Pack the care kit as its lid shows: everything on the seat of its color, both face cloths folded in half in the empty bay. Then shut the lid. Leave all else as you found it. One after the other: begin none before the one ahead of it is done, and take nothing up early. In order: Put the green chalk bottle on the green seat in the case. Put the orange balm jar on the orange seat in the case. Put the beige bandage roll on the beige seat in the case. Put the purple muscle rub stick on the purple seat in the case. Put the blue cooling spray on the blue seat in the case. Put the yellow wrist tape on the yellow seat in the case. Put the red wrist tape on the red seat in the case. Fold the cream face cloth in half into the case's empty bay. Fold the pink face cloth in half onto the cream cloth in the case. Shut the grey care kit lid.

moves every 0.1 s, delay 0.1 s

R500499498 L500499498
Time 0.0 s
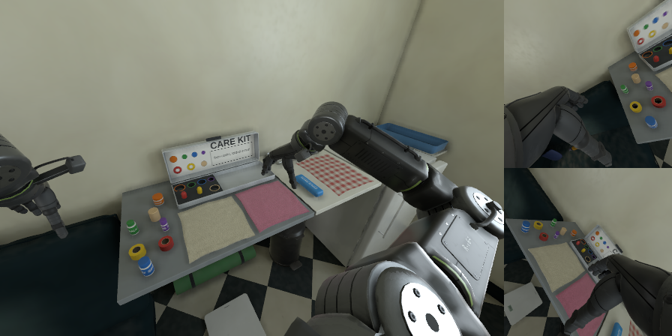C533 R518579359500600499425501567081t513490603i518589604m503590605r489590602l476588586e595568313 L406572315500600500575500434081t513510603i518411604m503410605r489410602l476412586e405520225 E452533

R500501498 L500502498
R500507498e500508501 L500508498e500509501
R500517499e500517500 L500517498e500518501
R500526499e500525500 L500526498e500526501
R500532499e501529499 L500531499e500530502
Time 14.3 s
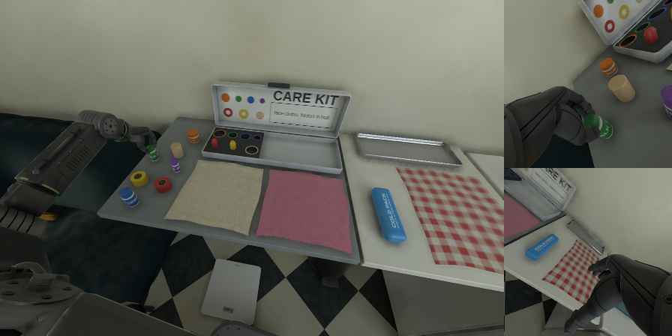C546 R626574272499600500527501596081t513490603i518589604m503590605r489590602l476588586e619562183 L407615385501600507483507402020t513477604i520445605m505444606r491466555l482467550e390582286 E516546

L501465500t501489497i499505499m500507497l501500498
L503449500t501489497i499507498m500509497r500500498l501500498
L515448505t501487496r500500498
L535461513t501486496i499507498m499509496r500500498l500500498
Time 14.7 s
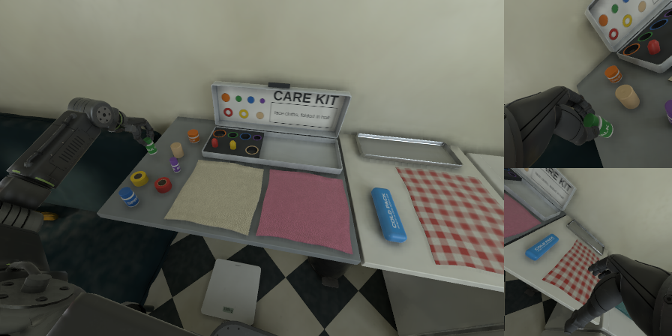C547 R626573272499600500527501596081t513490603i518589604m503590605r489590602l476588586e619562183 L407604385501600507483507402018t513475604i520445605m505443606r492466552l483467547e389579287 E516546

L553478520e527500534
L564490525r500500498l500500498e533501538
L568495526e534497537
L569498526e539499537
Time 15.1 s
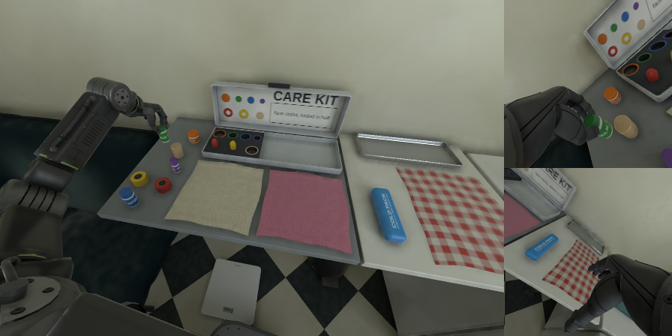C547 R626574272499600500527501596081t513490603i518589604m503590605r489590602l476588586e619562183 L420597390501600506483507402018t513475604i520445605m504444605r492466550l482467545e396578296 E516546

L569498526r500499498l500499499e544500536
L569499526
L569499527
L569499527
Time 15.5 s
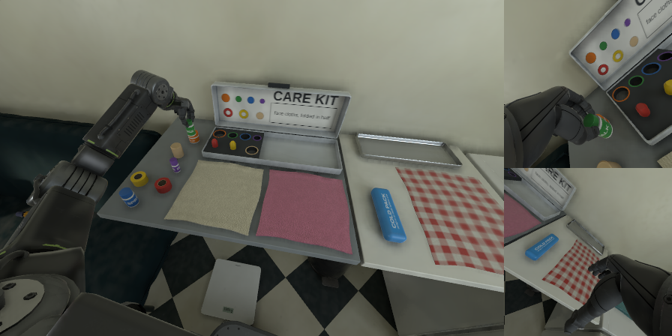C547 R626574272499600500527501596081t513490603i518589604m503590605r489590602l476588586e619562182 L442597399501600506483507402018t513475604i520445605m504444605r492466548l482466544e409578308 E516546

L569499526
L569499526
L562503523r500499499l500499499
L552511519
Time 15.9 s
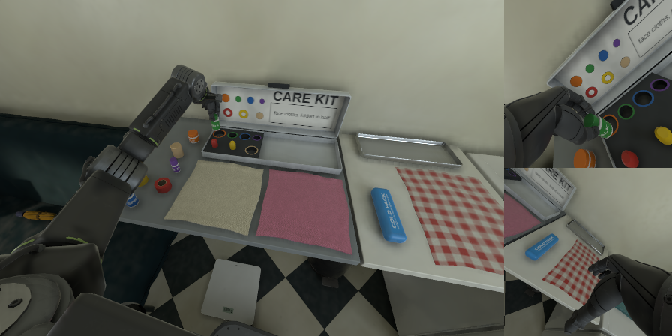C547 R626574272499600500527501596081t513490603i518589604m503590605r489590602l476588586e619562182 L467597409501600506483506402018t513475604i520445605m504444605r492465548l482466544e428577318 E516546

L535520513
L519527507
L507526502
hold
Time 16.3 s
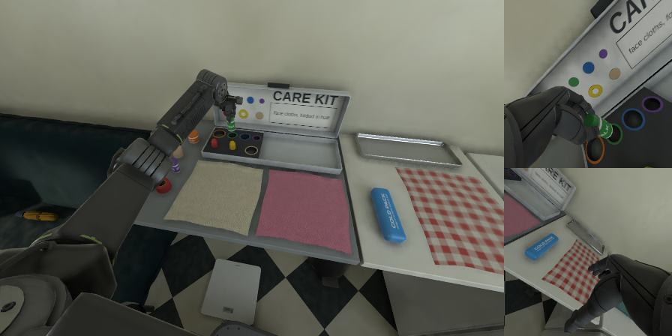C547 R626574272499600500527501596081t513490603i518589604m503590605r489590602l476588586e618562182 L478603414501600507483507402018t513475604i520445605m504444605r492465547l482465543e441575322 E516546

L499508499
hold
hold
hold
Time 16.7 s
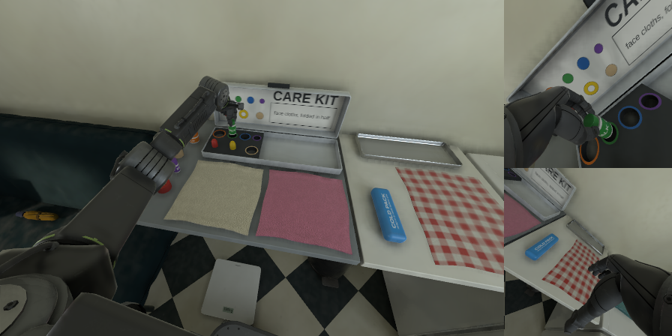C547 R626574272499600500527501596081t513490603i518589604m503590605r489590602l476588586e618562182 L479606414501600507483507402018t513475604i520445605m504444605r492465547l482465543e442577321 E516546

hold
hold
L498499499
hold
L498499499
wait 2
L499504498t500486496r500499500
L499510497
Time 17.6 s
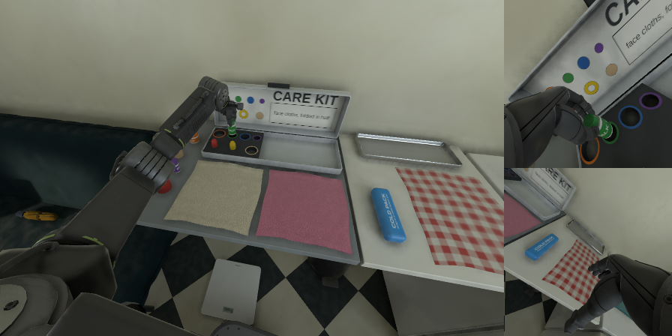C547 R626574272499600500527501596081t513490603i518589604m503590605r489590602l476588586e618562182 L478606414501600507483507402018t513475604i520445605m504444605r492465547l482465543e442577321 E516546

L499516497
L499518497t500490497i500505499m501507497
L499515498t500496499i500501499m500502499
L499510499t501500500i500499500m500499500
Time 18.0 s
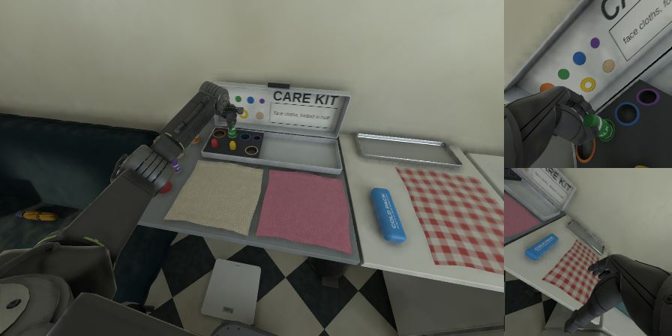C547 R626574272499600500527501596081t513490603i518589604m503590605r489590602l476588586e619562182 L478610414501600507483507402018t512475604i520446605m505444605r492464547l482465543e441579320 E516546

L499504499t501501500i500498500m499499500
Lt501502500i500498500m500498500
Lt500503500i500498500m500497500
Lt500506500i500496500m500495500r500501501l500500501
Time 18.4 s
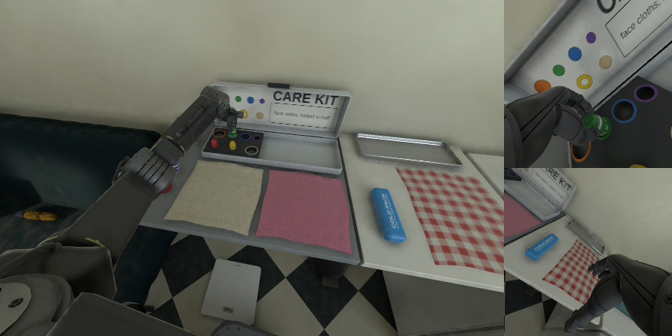C547 R626574272499600500527501596081t513490603i518589604m503590605r489590602l476588586e618562182 L478613413501600507483507402022t512477604i520443605m504442606r492464547l482465543e442580320 E516546

Li500496500m500497500r500500503
Lr500501504l500502504
Lm501500500r500503504l501503504
L499494499r500502503l501501504
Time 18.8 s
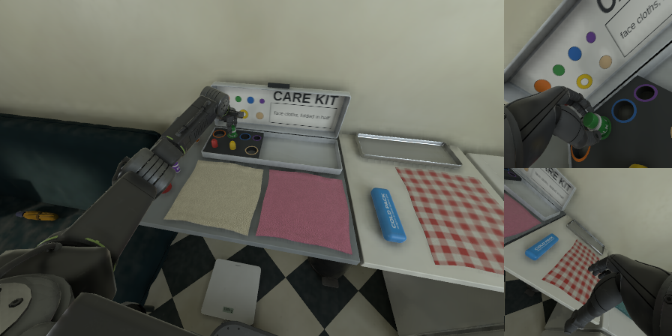C547 R626574272499600500527501596081t513490603i518589604m503590605r489590602l476588586e618562182 L478613413501600507483507402031t512482604i520439605m505438606r492464549l481465544e442580320 E516546

L499485499r500501503l501500503
L493477499
L482474499r500500502
L467479499t500506500i500494500m500495500l500500501
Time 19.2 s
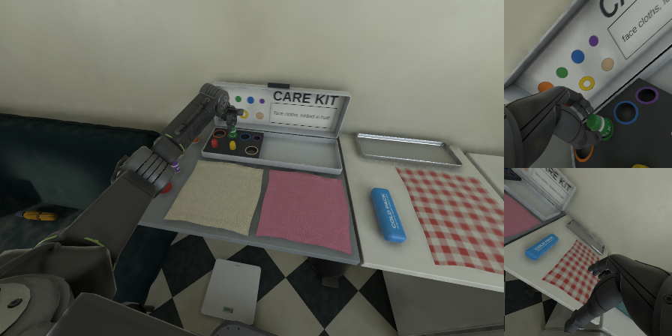C547 R626574272499600500527501596081t513490603i518589604m503590605r489590602l476588586e618562182 L478611413501600507483507402032t512483604i520439605m506438606r492467553l482467549e441579320 E516546

L451487499t500510500i500490500m500490500r500500501
L440496499e464497493
L433502500
L433508500
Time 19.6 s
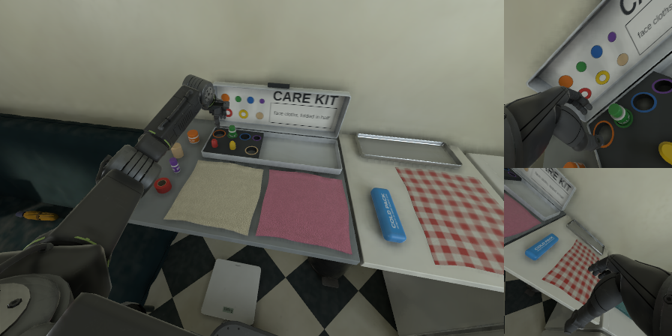C547 R626574272499600500527501596081t513490603i518589604m503590605r489590602l476588586e618562182 L465605413501600507483507402048t512491604i520430605m506430606r492467555l482467550e433578319 E516546

L436514499
L445519499
L456520499
L470515499
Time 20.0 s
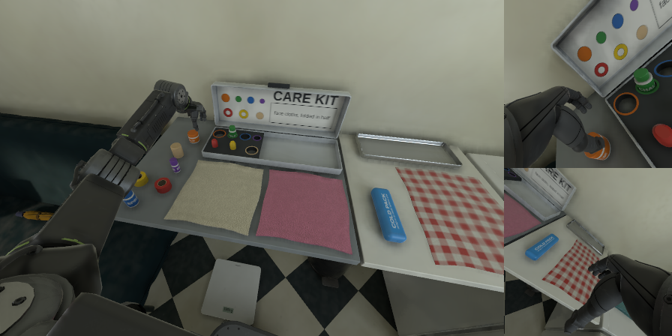C547 R626574272499600500527501596081t513490603i518589604m503590605r489590602l476588586e619562182 L445608413502600507483507402051t512492604i520429605m506428605r492467555l482467550e423578316 E516546

L483509499
hold
hold
hold
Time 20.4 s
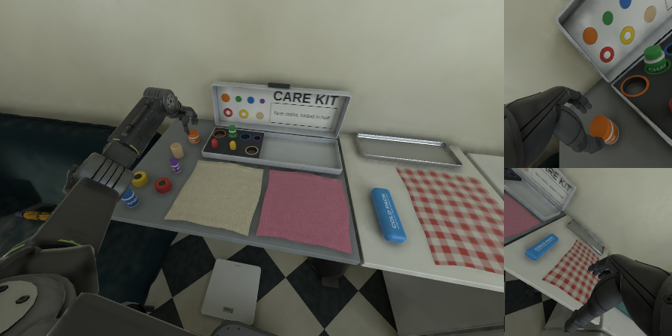C547 R626574272499600500527501596081t513490603i518589604m503590605r489590602l476588586e619562182 L438612413502600507483507402051t512492604i520429605m506428605r492467555l482467550e421579314 E516546

hold
hold
hold
L501499499
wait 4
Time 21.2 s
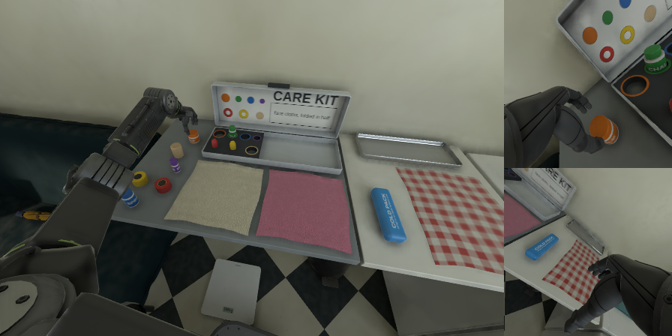C547 R626574272499600500527501596081t513490603i518589604m503590605r489590602l476588586e619562182 L438613413501600507483507402051t512492604i520429605m506428605r492467555l482467550e421579314 E516546

L499507498
L499515498t500496500i500503500m500503500
L499521498t500493500i500509500m500509500
L500520498i500505500m500510500
L500513499t500495500i500505500m500506499
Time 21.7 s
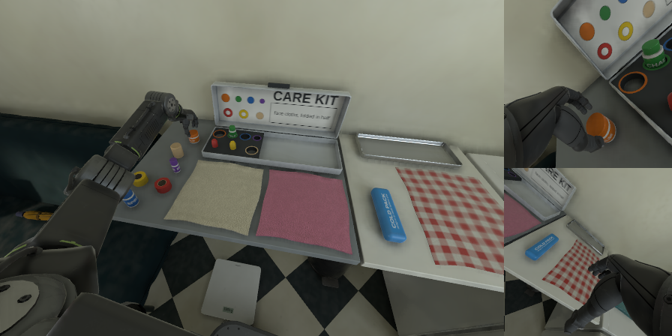C547 R626574272499600500527501596081t513490603i518589604m503590605r489590602l476588586e619562182 L438616413501600507483507402045t512489604i520432605m506432606r492467555l482467550e421580314 E516546

L500507499t500496500i500504500m500501499
Lt501498500i500501500m500502499
Lt501492499i499503500m500506499r500499499l500500499
Lt501486498i499506499m500508499r500500497l500500498
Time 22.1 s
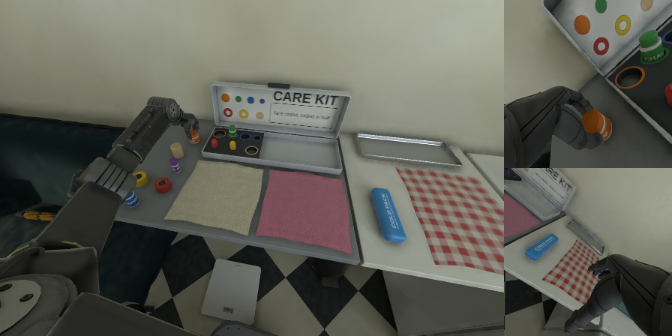C547 R626574272499600500527501596081t513490603i518589604m503590605r489590602l476588586e619562182 L438619413501600507483507402038t512486604i520436605m506436605r492467555l482467550e421581314 E516546

hold
L500496499t501485497i499507499m499509498r500500498l501500498
L500487499r500500498l501500498
L504476499r500500498
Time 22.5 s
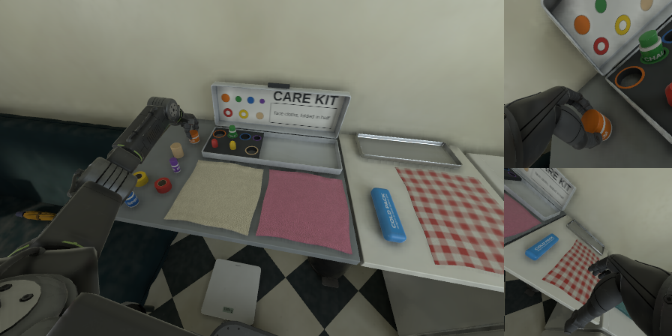C546 R626574272499600500527501596081t513490603i518589604m503590605r489590602l476588586e619562182 L438619413501600507483507402035t512485604i520437605m505437605r492466552l482467548e421581314 E516546

L511464500t501490498i500505499m500507498r500500498l500500498
L525465502r500500498l500500498
L540475504t501488498r499500498
L552488505t501486497i499506499m500508498r499499498l500499498
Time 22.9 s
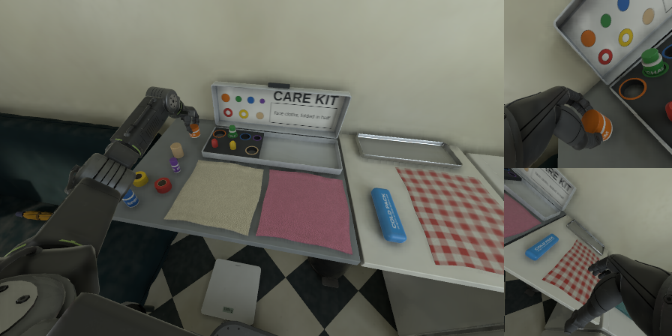C547 R626574272499600500527501596081t513490603i518589604m503590605r489590602l476588586e619562182 L441611413502600507483507402036t513486604i520438605m505438605r492466550l482467545e422579315 E516546

L557495506t501484497
L552501505
L540507504t500485497r500499499l500499499
L526509502
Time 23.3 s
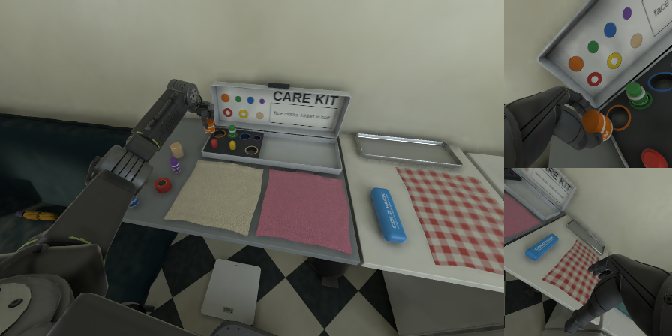C547 R626574272499600500527501596081t513490603i518589604m503590605r489590602l476588586e619562182 L458608416501600507483507402035t513485604i520437605m505438605r491466548l482466543e431577319 E516546

L513508500
Lt500489499i500504500m500506499r500499500
hold
hold
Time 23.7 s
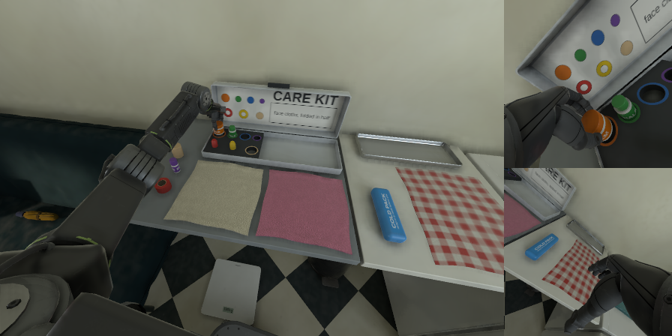C547 R626574272499600500527501596081t513490603i518589604m503590605r489590602l476588586e619562182 L465611416501600507483507402036t512485604i520437605m505437605r492465547l482465543e436577320 E516546

hold
L499504499
L498509499
L498515499
L498517499t500492499i499504499m500505499
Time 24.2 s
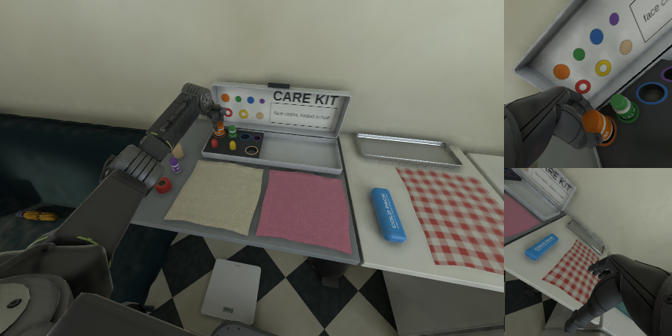C547 R626574272499600500527501596081t513490603i518589604m503590605r489590602l476588586e619562182 L465612417501600507483507402036t512485605i520437606m505437606r492464547l482465543e436578320 E516546

L499513500t500497500i500501500m500502500
L499508499t500501500i500499500m500499500
L499504499t500501500i500498500m500499500
Lt500501500i500498500m500498500
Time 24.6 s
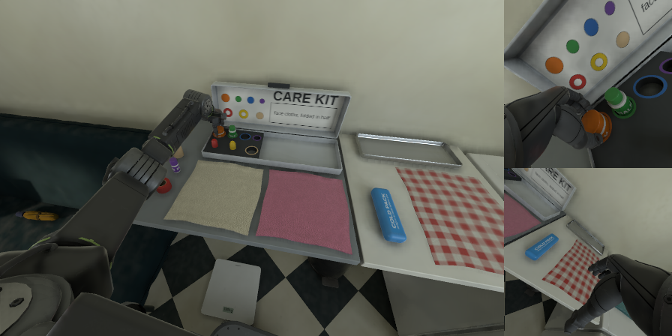C547 R626574272499600500527501596081t513490603i518589604m503590605r489590602l476588586e619562182 L464617417501600507483507402038t512487605i520437606m505437606r492464547l482465543e437580319 E516546

Lt500502500i500497500m500497500
Lt500505500i500494500m500494500r500500501l500500501
Lr500501504
Lr500501503l500502504
